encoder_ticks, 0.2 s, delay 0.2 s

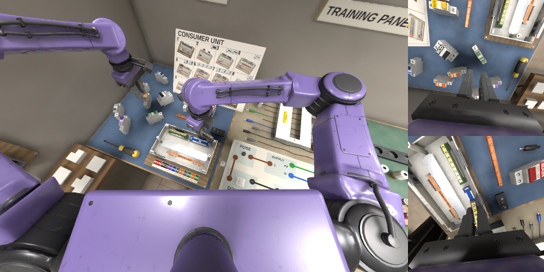R joints 94 21 87 112 -54 -105 -111, 377 12 125, 0 0 -100, 82 -57 0, 12. L joints 145 31 24 98 -23 -74 117, 520 262 187, 0 0 -100, -93 36 0, 19. Torso joints 770. Base. Head 0 64. Camera 112 0 615, 44 0 -90, -1 -100 0
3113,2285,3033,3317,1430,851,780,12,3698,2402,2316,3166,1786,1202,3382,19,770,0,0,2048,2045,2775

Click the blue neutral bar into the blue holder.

3013,2243,3014,3288,1310,873,633,0,3692,2402,2314,3169,1779,1212,3381,19,775,0,0,2048,2045,2775
